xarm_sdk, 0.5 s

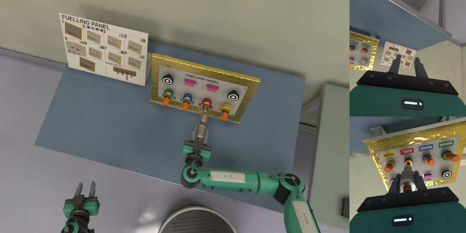R 638 -20 214, 89 -33 -31, 34 94 -1, 37. L 457 442 262, 77 1 -64, 0 100 1, 38. Base. Camera 412 110 1324, 26 -2 -97, -9 -100 0
right.set_servo_cartesian([637.9, -20.2, 214.4, -178.9, 71.9, 160.9])
right.set_gripper_position(287)
left.set_servo_cartesian([456.8, 442.2, 261.8, 179.5, 50.4, 179.9])
left.set_gripper_position(291)
base.move(0.0, 0.0, 0.0)

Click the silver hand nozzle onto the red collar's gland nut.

right.set_servo_cartesian([652.2, -22.2, 211.8, -180.2, 71.7, 159.7])
right.set_gripper_position(210)
left.set_servo_cartesian([456.6, 442.5, 261.7, 179.5, 50.4, 179.8])
base.move(-0.2, -0.1, 0.0)
